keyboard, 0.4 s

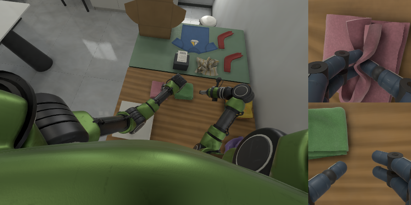R 334 699 325, 2 93 38, 99 4 -14, 32, tips 0 -25 145, 12 24 146, -12 24 146. L 74 833 432, -56 77 31, 80 60 -5, 0, tips 0 9 143, 12 -4 146, -12 -5 147. Base. Camera 871, 0 93 36, 100 0 0

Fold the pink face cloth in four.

R> x1 L> d11 f2 s2 k3 e1 l9 z29 thumb 0 43 19 index 0 -44 14 middle 0 -45 14
